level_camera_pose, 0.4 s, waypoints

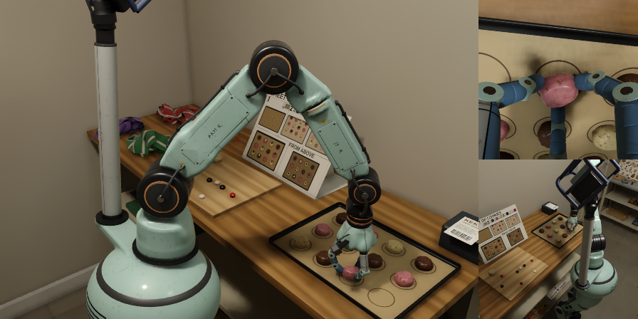R 272 769 897, -2 100 0, -24 -1 97, 36, tips 0 -26 146, 24 14 146, -22 12 146. Base. Camera 797, -1 44 90, 100 2 0
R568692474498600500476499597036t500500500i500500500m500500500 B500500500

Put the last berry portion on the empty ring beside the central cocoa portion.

R568695475499600501476499597022t500504499i494496498m506498498 B499500500
